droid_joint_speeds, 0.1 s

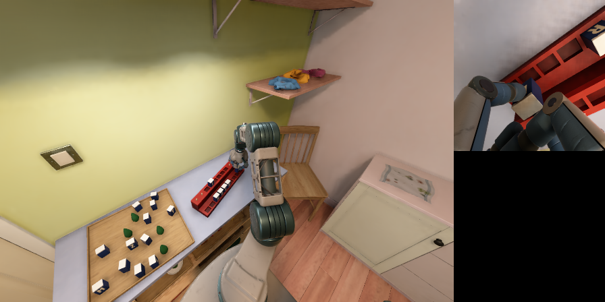R joints 73 -42 33 96 0 43 -55, 502 -391 895, 13 -7 -99, 91 42 9, 20, tips 0 -20 157, -23 0 98, 0 19 158, -21 0 125. Torso joints 591. Base. Camera 7 108 1575, 60 -50 -62, -64 -77 0

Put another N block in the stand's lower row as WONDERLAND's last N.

[0.00, 0.00, 0.01, 0.00, 0.00, -0.01, 0.00, 0.97, 0.000, 0.000, 0.000, 0.000, 0.000, 0.000, 0.000, 0.000, 0.000, 0.000, 0.000, 0.000, -0.001, 0.000, 0.000, 0.00]
